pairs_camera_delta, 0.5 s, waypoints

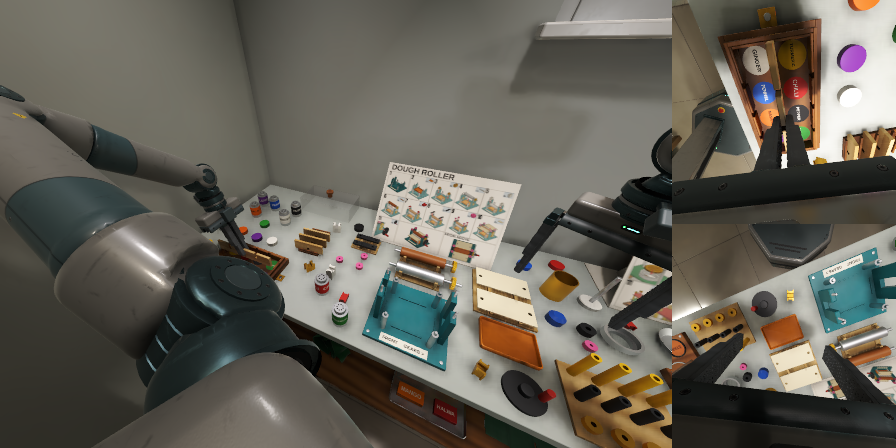R 409 118 400, 0 79 62, -58 -50 64, 128. L -310 87 747, 27 83 50, 42 -56 71, 7. Base. Head 55 38. Camera 607, 0 -78 -62

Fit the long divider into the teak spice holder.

R: position x=+0 y=+0 z=+0 rotation rx=+0.1 ry=+0.0 rz=+0.0 | L: position x=+1 y=+8 z=+6 rotation rx=-0.1 ry=-0.3 rz=-0.2 grip=-7 | base forward=+0 left=+0 turn_left=+0.0
